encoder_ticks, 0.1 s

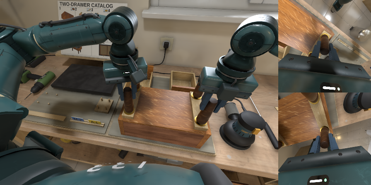R joints 106 24 -98 104 104 -85 67, 413 -46 237, 1 0 -100, 20 -98 0, 27. L joints 88 55 -75 128 98 -101 -69, 345 195 239, -1 -1 -100, -60 80 0, 27. Torso joints 490. Base. Head 26 45. Camera 102 36 540, 63 31 -71, 44 -90 0
3259,2319,931,3226,3230,1082,2809,27,3050,2673,1200,3502,3166,895,1257,27,490,0,0,2048,2345,2561

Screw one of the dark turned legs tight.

3275,2320,912,3227,3248,1097,3148,0,3046,2674,1201,3505,3158,893,911,0,490,0,0,2048,2345,2561
